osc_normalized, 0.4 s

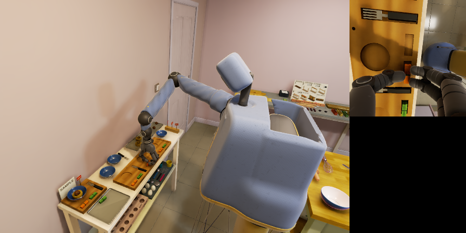R 600 -125 48, -6 0 -100, -100 3 6, 8, tips 0 -17 159, 15 14 160, -15 14 160. Base. Camera 74 839 994, 30 -84 -46, -93 -36 5

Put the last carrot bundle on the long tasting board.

[-0.004, 0.008, -0.002, 0.000, 0.000, 0.000, 1.00, 0.000, 0.000, 0.000, 0.000, 0.000, 0.000, 0.000, 0.000, 0.000, 0.000, 0.000, 0.000]
